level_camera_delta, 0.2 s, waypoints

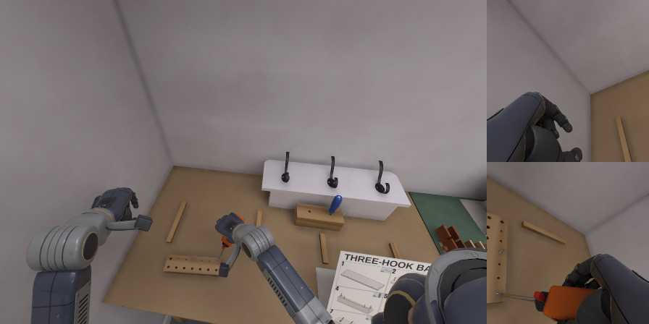R -52 699 326, 4 97 22, -76 -12 64, 36, tips 6 18 124, 21 67 125, 4 71 124, -13 69 122, -27 68 109. L -293 492 295, -5 97 26, 20 26 -95, 13, tips 15 -27 124, 15 -67 126, 6 -43 74, -10 -41 66, -22 -39 60. Base. Camera 1708, 0 71 70, 100 0 0

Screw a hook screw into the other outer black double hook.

R500499500500500500486t502541486i500482494m501490497r500495499l501499500 L500500500500499500501t500500500i500500500m500500500r500500500l500500500 B500500500
